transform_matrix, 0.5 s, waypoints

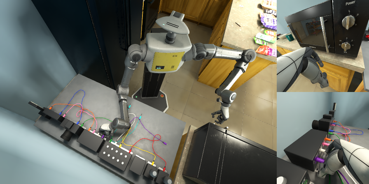R 572 -526 47, 45 -19 -87, -47 -88 -5, 5, tips 17 36 122, 20 67 123, 7 46 76, -11 44 68. L 513 402 162, 10 -36 -93, -97 -26 0, 10, tips 17 -32 123, 18 -70 124, 7 -47 81, -11 -43 71. Base. Camera 795 -294 1229, -47 7 -88, 7 100 4
right matrix: 0.758 -0.474 0.448 0.572 -0.439 -0.879 -0.188 -0.526 0.483 -0.054 -0.874 0.047; gripper: 0.005; thumb: 0.017 0.036 0.122; index: 0.020 0.067 0.123; middle: 0.007 0.046 0.076; ring: -0.011 0.044 0.068
left matrix: 0.241 -0.965 0.099 0.513 -0.895 -0.261 -0.362 0.402 0.375 -0.002 -0.927 0.162; gripper: 0.010; thumb: 0.017 -0.032 0.123; index: 0.018 -0.070 0.124; middle: 0.007 -0.047 0.081; ring: -0.011 -0.043 0.071
base: 0.000 0.000 0.000

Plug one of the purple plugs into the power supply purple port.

right matrix: 0.761 -0.469 0.448 0.567 -0.436 -0.881 -0.183 -0.516 0.481 -0.056 -0.875 0.065; gripper: 0.012; thumb: 0.017 0.032 0.122; index: 0.016 0.072 0.124; middle: 0.006 0.048 0.083; ring: -0.011 0.043 0.071
left matrix: 0.241 -0.965 0.098 0.513 -0.895 -0.261 -0.362 0.403 0.375 -0.001 -0.927 0.162; gripper: 0.011; thumb: 0.017 -0.031 0.123; index: 0.017 -0.070 0.124
